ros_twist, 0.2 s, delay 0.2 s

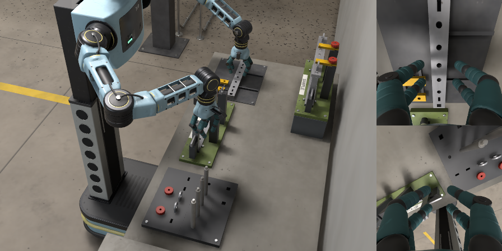R 472 -217 204, 0 -1 -100, -46 -89 1, 26, tips 19 -21 131, 19 21 131, -19 21 131, -19 -21 131. L 466 386 51, 0 0 -100, 100 -1 0, 50, tips 18 33 131, 19 -33 131, -19 -33 131, -19 33 131. Base. Camera 779 -1359 1319, -23 70 -68, 95 31 0

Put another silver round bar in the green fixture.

right_twist: {linear: {x: 0.031, y: -0.134, z: -0.045}, angular: {x: 0.00, y: 0.00, z: 0.00}}
right_gripper: {position: 0.026}
right_thumb: {thumb_x: 0.000, thumb_y: 0.000, thumb_z: 0.000}
right_index: {index_x: 0.000, index_y: 0.000, index_z: 0.000}
right_middle: {middle_x: 0.000, middle_y: 0.000, middle_z: 0.000}
right_ring: {ring_x: 0.000, ring_y: 0.000, ring_z: 0.000}
left_twist: {linear: {x: 0.000, y: 0.000, z: 0.000}, angular: {x: 0.00, y: 0.00, z: 0.00}}
left_gripper: {position: 0.050}
left_thumb: {thumb_x: 0.000, thumb_y: 0.000, thumb_z: 0.000}
left_index: {index_x: 0.000, index_y: 0.000, index_z: 0.000}
left_middle: {middle_x: 0.000, middle_y: 0.000, middle_z: 0.000}
left_ring: {ring_x: 0.000, ring_y: 0.000, ring_z: 0.000}
cmd_vel: {linear: {x: 0.000, y: 0.000}, angular: {z: 0.00}}
